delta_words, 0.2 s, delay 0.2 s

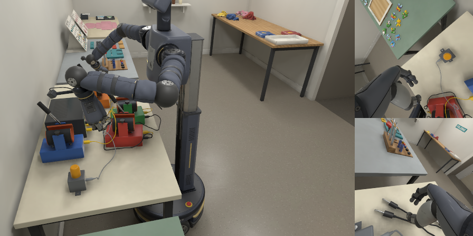R -561 836 1921, -9 99 5, 50 0 87, 26, tips 15 26 124, 24 67 125, 6 67 125, -10 40 66, -21 39 60. L -303 578 907, 2 74 67, -39 -61 69, 29, tips 15 -25 124, 23 -68 126, 6 -69 125, -10 -40 66, -22 -39 59. Base. Camera 1711, 2 52 85, 100 -4 0

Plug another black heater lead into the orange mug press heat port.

R left 26 down 28 away 24 open 1t500500500i500499500m500500500r500500500l500500500 L right 0 tipaway 0 open 1t499501500i500499500m500500500r500500500l501500499 B500500500
